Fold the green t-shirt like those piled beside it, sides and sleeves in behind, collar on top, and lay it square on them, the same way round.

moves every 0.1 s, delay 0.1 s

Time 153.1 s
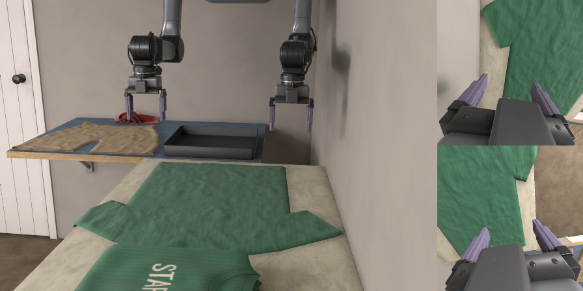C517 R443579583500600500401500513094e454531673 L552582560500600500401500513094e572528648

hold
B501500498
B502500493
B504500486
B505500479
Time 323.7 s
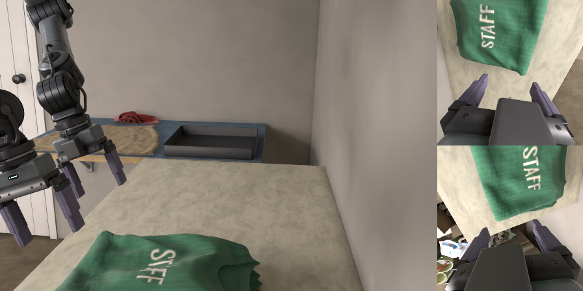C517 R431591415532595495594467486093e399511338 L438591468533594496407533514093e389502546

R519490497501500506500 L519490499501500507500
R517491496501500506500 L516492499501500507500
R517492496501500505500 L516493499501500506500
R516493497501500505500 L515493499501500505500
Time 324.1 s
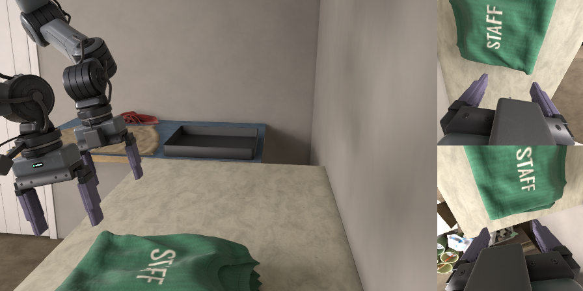C517 R439587414523597497596477487093e385512339 L447587468523597497404523513093e389507538

R515494498501500504500 L513494498500500505500
R513495498500500504500 L512495498500500504500
R511496498500499503500 L511496498501500504500
R507497499 L507497499
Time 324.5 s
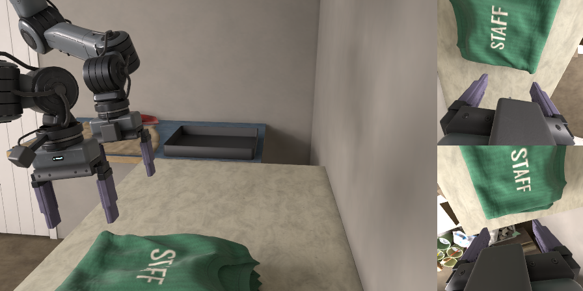C517 R446584413515599498598485487093e376515350 L453584467515599498402515513093e393511527

hold
hold
hold
hold
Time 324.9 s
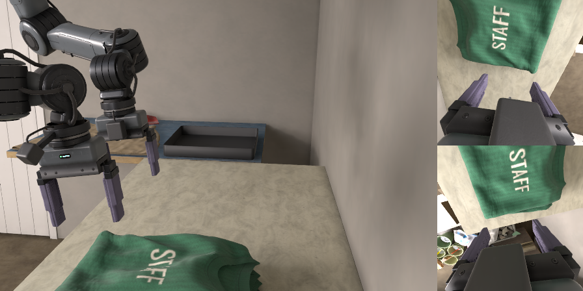C517 R447584412514599498598485487093e376515350 L454584467514599498402514513093e394511526

hold
hold
hold
hold
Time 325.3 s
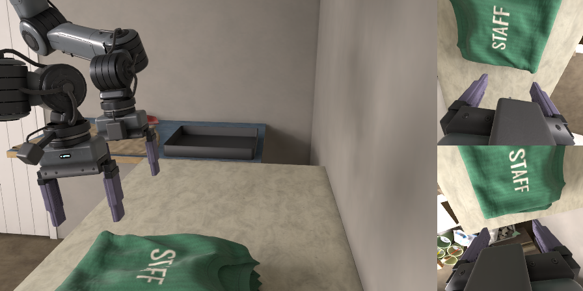C517 R447584412515599498598485487093e376515350 L454584467514599498402514513093e394511526

hold
hold
hold
hold
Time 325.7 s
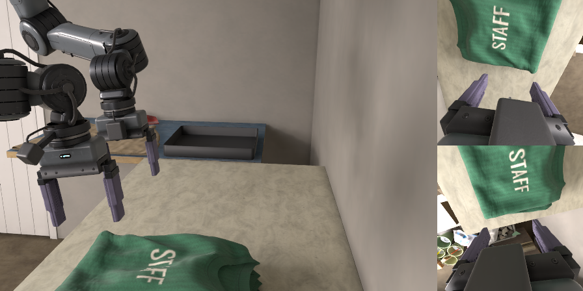C517 R447584412515599498598485487093e376515350 L454584467514599498402514513093e394511526

done
